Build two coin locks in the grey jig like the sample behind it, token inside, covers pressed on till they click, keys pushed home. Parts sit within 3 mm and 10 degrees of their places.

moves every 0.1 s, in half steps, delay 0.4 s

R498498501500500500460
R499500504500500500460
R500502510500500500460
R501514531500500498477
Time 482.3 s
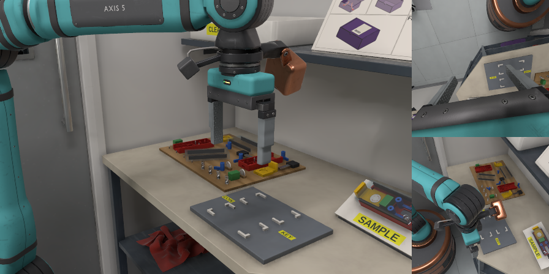C518 R515561415500600500442500582110

R505528557
R511546589503502497500
R517560615503502495500
R519570632503502495500
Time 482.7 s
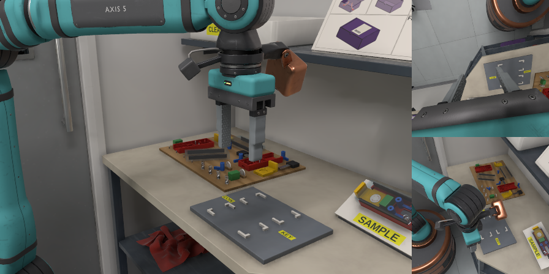C518 R516562417500600500442500582063

R517574638503502495500
R519574639505502495500
R519574639506502493500
R519574639506502493500
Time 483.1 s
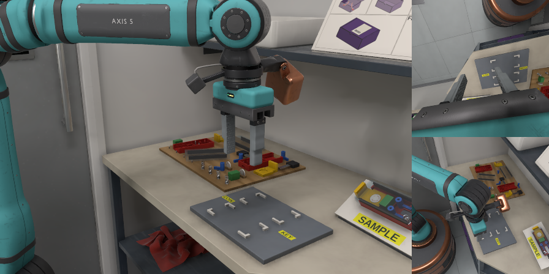C518 R519572436502600501443500582063

R519574641
R521574641505502495500
R521576641505502495500
R519572639506502493500
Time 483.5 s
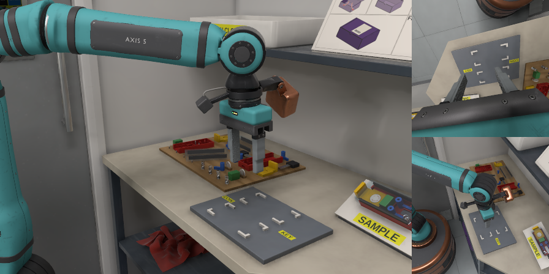C518 R523586461505600503444500583063

R519568639506502493500
R521554639506502493500
R521536641505502495500
R521520639505502495500
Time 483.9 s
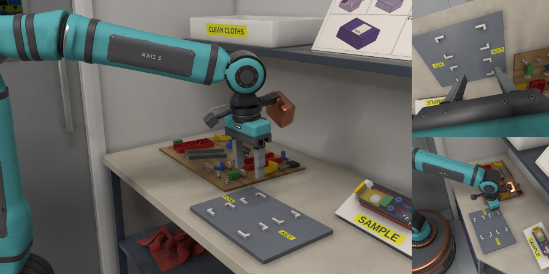C518 R527600486508600505446500584063

R521506639505502495500
R521500639504502493500
R521496639504502493500
R520498628505502495500
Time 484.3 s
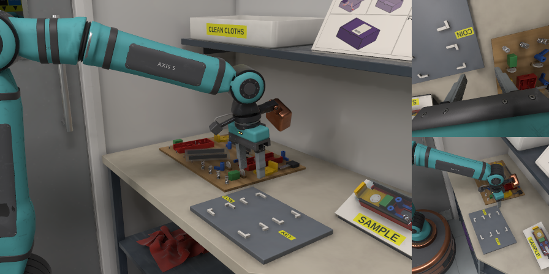C518 R531608511511599507447500585063

R516500611505502497500
R513502581
R508500549503500497500
R503500523
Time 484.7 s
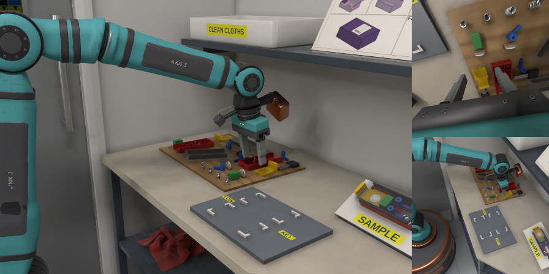C518 R536608536515599509448500585063

hold
hold
hold
hold
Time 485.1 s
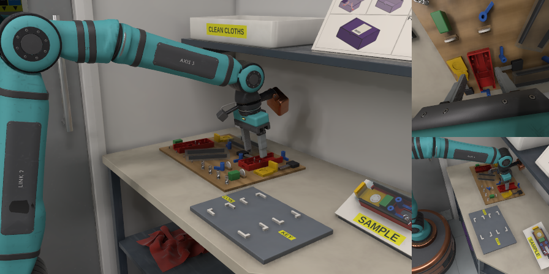C518 R538609547516598510448500586063

hold
hold
R498496500
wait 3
R496502499497500503500
R494510499494500509500
R494520501487500519500
R496528501484500525500
R498530501484500523500
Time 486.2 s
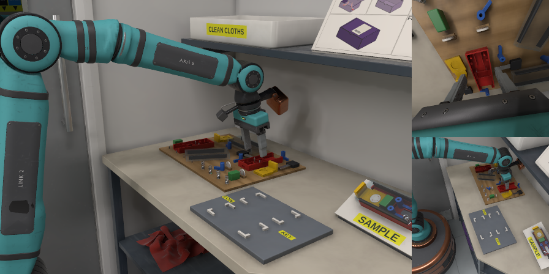C518 R537609547516598510448499585063

R496526499490500514500
R496514499
R496506499
R498502500
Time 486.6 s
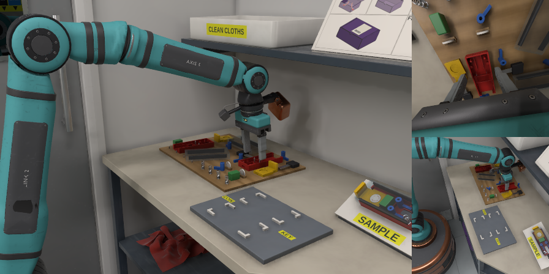C518 R537613547505600503448500586063

R498500500500500500482
hold
hold
hold
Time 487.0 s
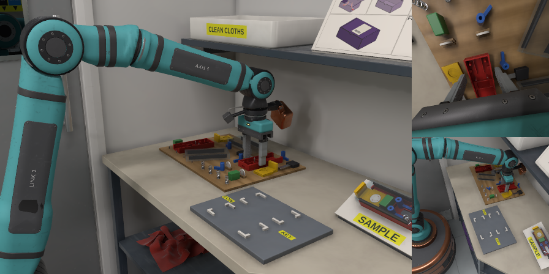C518 R537616547500600500448500586063

hold
R498498500500500500494
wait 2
R498492500502500499500
R498484500507500496500
R497462497519500488500
R496444493531498481500
R496434484539494475500
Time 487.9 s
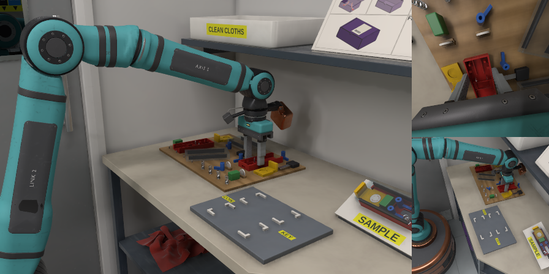C518 R537617547500600500448500586051

R498440473537488476500
R500458449519472480500
R506474419499454485500
R509486389482434487500
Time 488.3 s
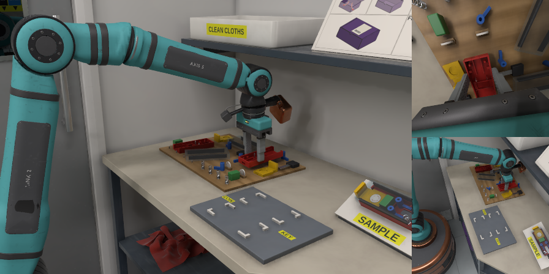C518 R536610547508599513447493585051

R510490369476422490500
R509492356471416491500
R508496352471414493500
R510506350472412495500
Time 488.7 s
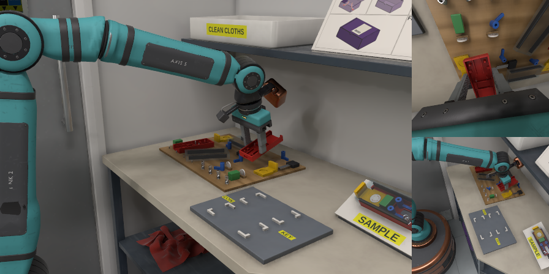C518 R537603536515595525430492571051

R510514350473410500500
R512524352475410502500
R509530356476414504500
R507534372480422505500
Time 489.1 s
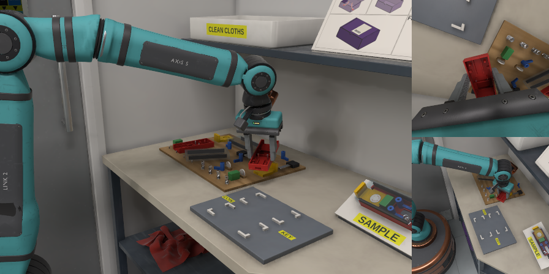C518 R539602511510598516404506526051

R506532392484436504500
R503524429489456503500
R502516459493474502500
R500506484
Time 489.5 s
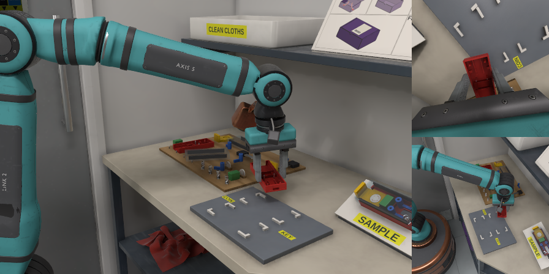C518 R541607484503600506405505470051

hold
hold
hold
hold
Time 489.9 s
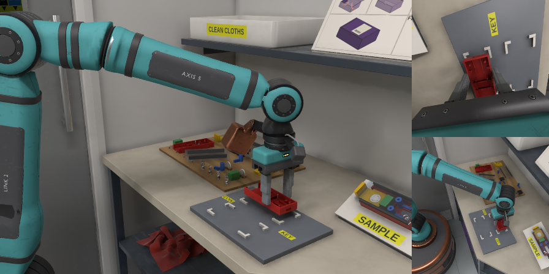C518 R542612472500600501416501446051

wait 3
R496496501
hold
hold
R498498501
hold
hold
R495498503501500502500
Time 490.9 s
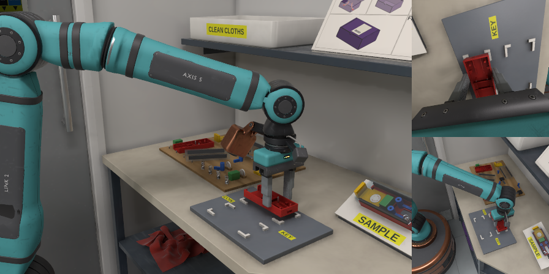C518 R542612472500600500416500445051

R495500505503500503500
R495504503505500503500
R496506501
R498506500505500503500
R498506500
R500504498
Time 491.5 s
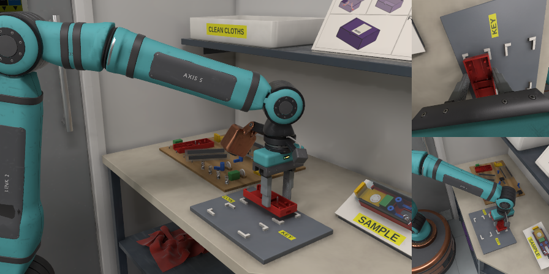C518 R541612472499600502416500445051

R499504498
R498502500497500497500
R498504501495500497500
R497504503493500494500
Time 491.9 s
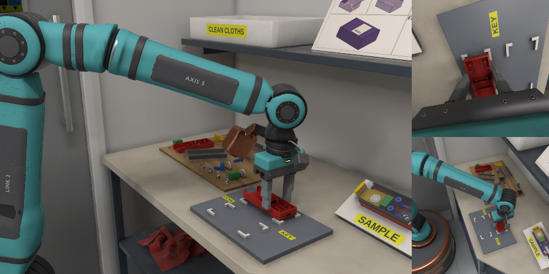C518 R541614472497600504416500445051

R498502501495500495500
R498500501497500497500
hold
hold
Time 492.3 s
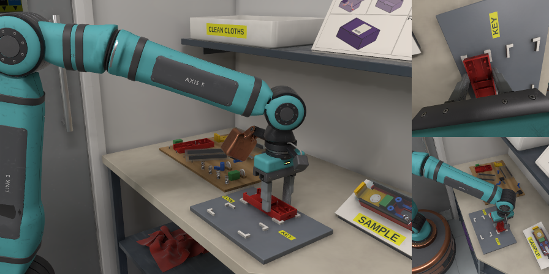C518 R541615472499600502416500445051

hold
R498498500500500500510
R498498500500500500509
hold
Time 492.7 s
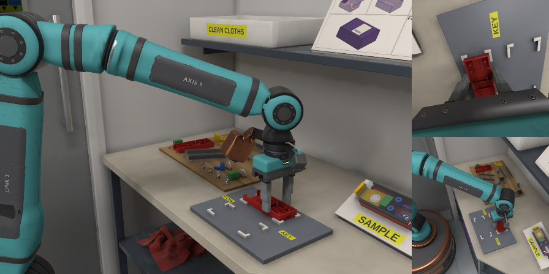C518 R541616472500600500416500445051

hold
R496492501
R496486501
R495478503
R497474505500502500500
R491476520500508500500
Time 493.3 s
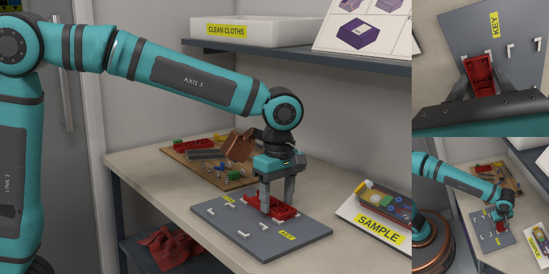C518 R541616472500600500416500445060

R479484544500518500500
R465492576498530500504
R451496605498542500500
R444496626500550498500
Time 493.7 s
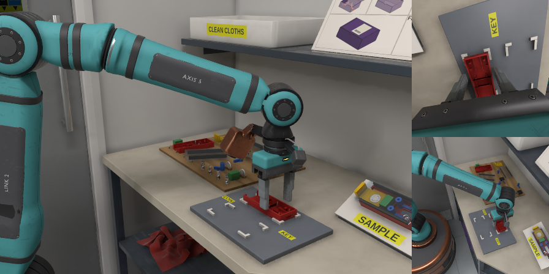C518 R541612473500600500416500446060

R438496635502554499500
R437496637502556499500
R437498637502556500500
R437498639502556500500
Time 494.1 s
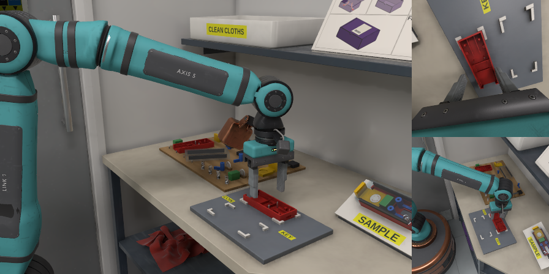C518 R535611487500600499407499464064

R437496639502556500500
R437496639502556500500
R439496639502556500500
R439496639502556500500
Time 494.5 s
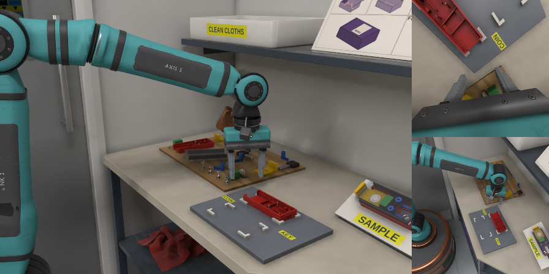C518 R524611512500600499400500499064

R439496639502556499500
R437496639502556499500
R437498639502556500500
R439498639502556500500
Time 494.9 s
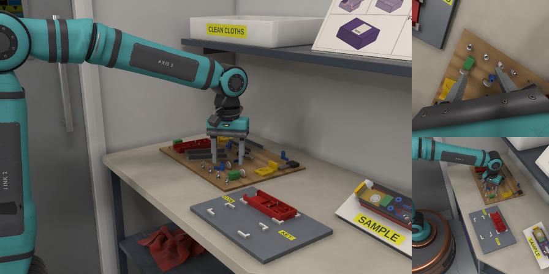C518 R514611537500600499406500534064

R439498637502556500500
R442500628502552500500
R450504611502546500500
R463506584502534500500
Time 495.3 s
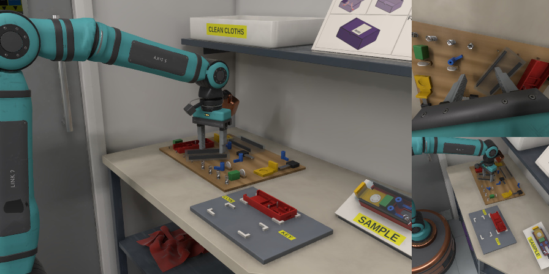C518 R503610562500600499423501564064

R477504552502522500500
R488502524
hold
R498498501
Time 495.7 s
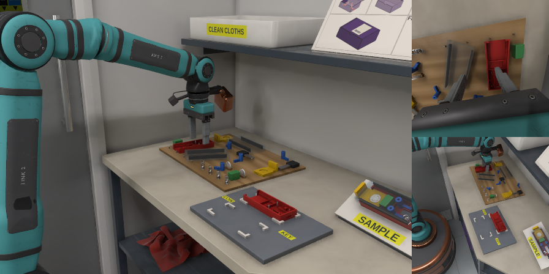C518 R493611585500600499447501585064

R498498500500500500500
hold
hold
R497502497
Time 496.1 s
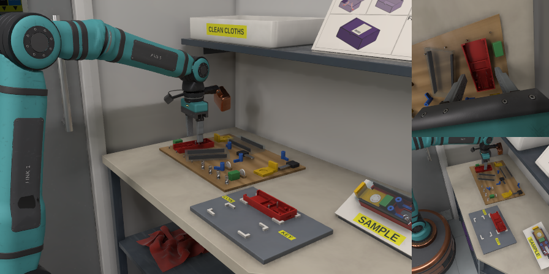C518 R491612590500600500453500588064

R495508497
R493518496500498500500
R495524497
R496526499
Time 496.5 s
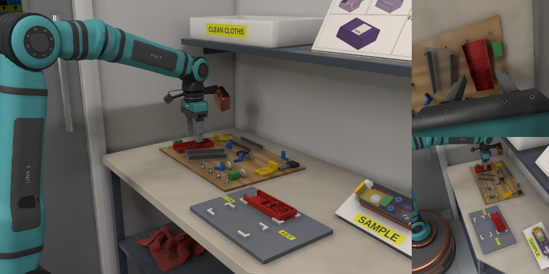C518 R491612590500600500453500588064

R498522500
R499516498
hold
R500502498
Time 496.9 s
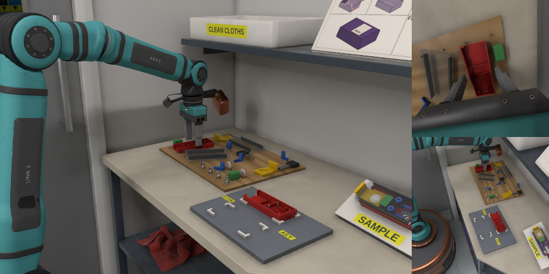C518 R490616590500600500452500588064

hold
R500498500500500500482
hold
hold
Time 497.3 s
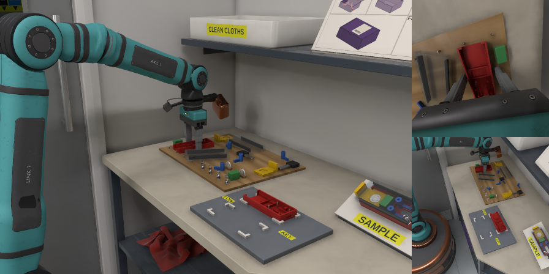C518 R490619590500600500452500588064

R499498498
hold
R499498498500500500494
hold
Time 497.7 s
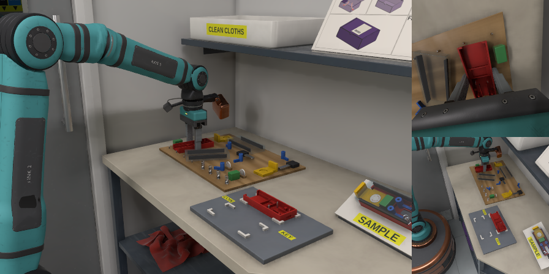C518 R490619590500600500452500588051

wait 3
R501498496
hold
hold
R499498496
hold
hold
R499490498
R500480498
R500460498
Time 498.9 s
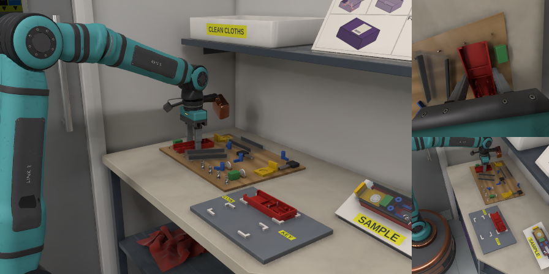C518 R490619589500600500452500588051

R499446496
R502450484502506500500
R507464465502512500500
R515482432500522500500
R522492402500532500500
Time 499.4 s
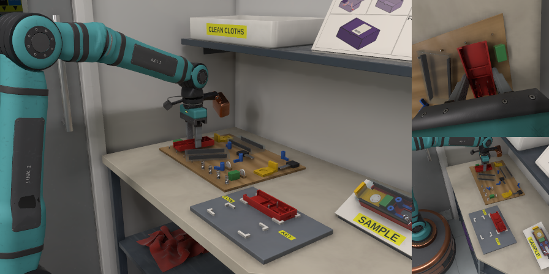C518 R490615589500600499452500588051

R526496379500540498500
R529498365499544498500
R531498359498546500500
R531498359498548500500
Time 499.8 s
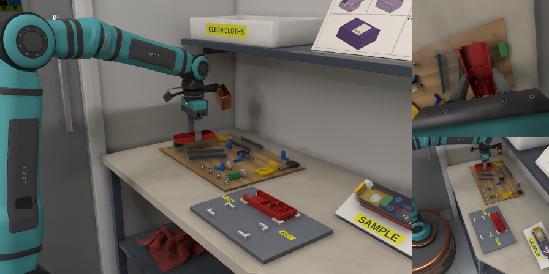C518 R492609582500600500461500592051

R531498359498548500500
R531498359498548500500
R531498359498546500500
R531498359498546500500
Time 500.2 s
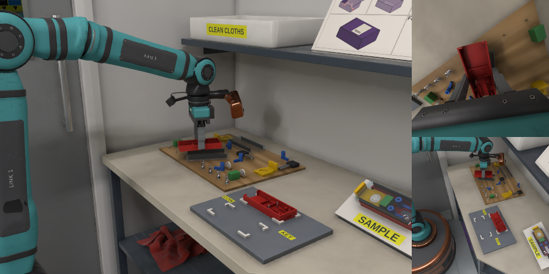C518 R497609558500600501488499599051

R531498359498546500500
R531498359498548500500
R531498357498548500500
R531498357496546499500
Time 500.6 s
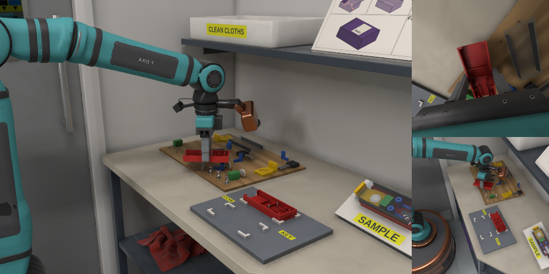C518 R503609533500600501518499598051

R531498359496546499500
R531498359498546500500
R531498359498548500500
R530500363498546500500
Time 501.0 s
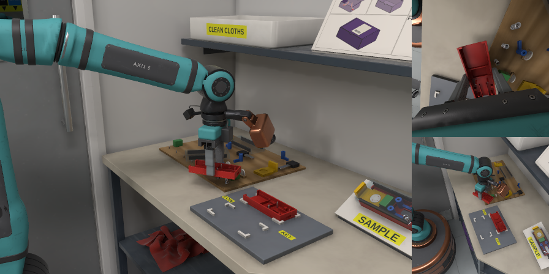C518 R508609507500600501546499589051

R526502379498540500500
R521504398498534500500
R515504432498522500500
R508502461496512499500
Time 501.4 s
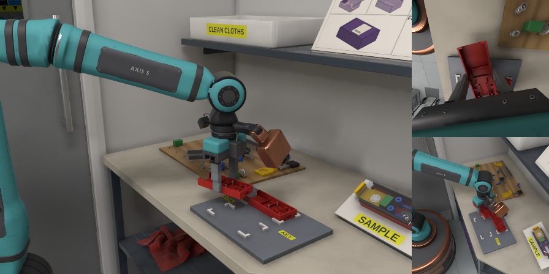C518 R514609482500600501570499571051

R504500484
R499498494498502500500
hold
hold
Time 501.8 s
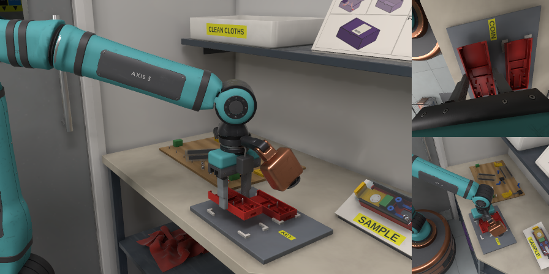C518 R517611465500600501583500556051

hold
hold
hold
R498496501
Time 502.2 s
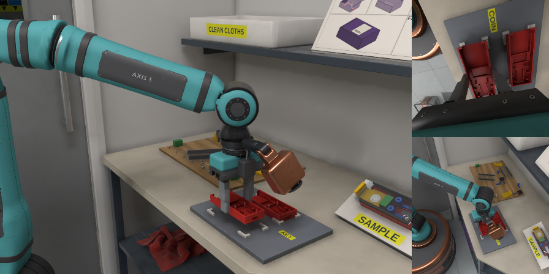C518 R518611464500600500583500555051

R497496503
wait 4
R498498500502500500500
R498500500504500501500
R498504500503498503500
R498506500
R498508500
